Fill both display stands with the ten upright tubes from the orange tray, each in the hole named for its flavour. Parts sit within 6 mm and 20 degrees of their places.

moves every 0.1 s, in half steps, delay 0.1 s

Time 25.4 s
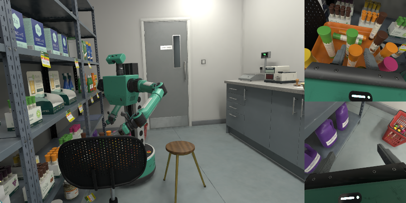C509 R360658826465556575576470557110e401581862 L429602541412547490489500599046e512539624

hold
L501496502500500500483
hold
hold
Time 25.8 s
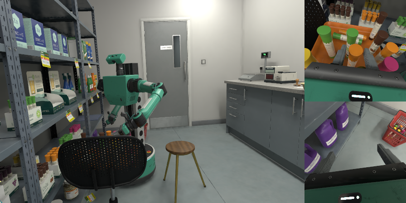C509 R360658826465556575576470557110e401581862 L429602541412547490489500599034e512539624

L499498503
hold
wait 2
L499488503
L499474503
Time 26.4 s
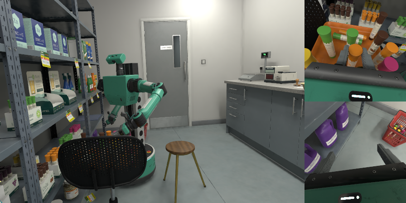C509 R360658826465556575576470557110e401581862 L429601541412547491489500599033e512539624

L499450503
Re502500499 L501432502e514468507
L501416502498504501500e509462507
L499404503498506501500
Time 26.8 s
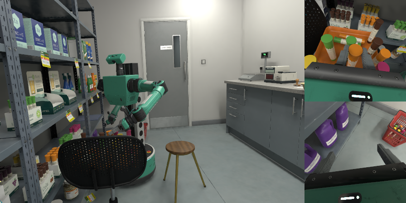C509 R360658826465556575576470557110e401581862 L429589541412547491490501600033e514533625

L498394505500508500500
L498386505501510502500
L496390510501510502500
L490400522501510502500e506466508
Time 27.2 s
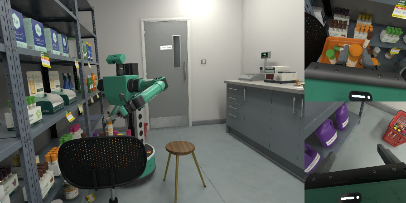C509 R360658826465556575576470557110e401581862 L428567542411546497497500600033e515526626

L478410544499510503500e514464512
L467416564499512503500e524470520
L458424579499512503500
L453434588501514502500
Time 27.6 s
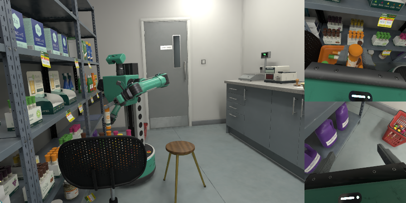C509 R360658826465556575576470557110e401581862 L422550553411545504504501600033e520520630

L450446591501514502500
L449450594501516502500
L448454596501516502500e508484509
L446458597501516502500e506484508
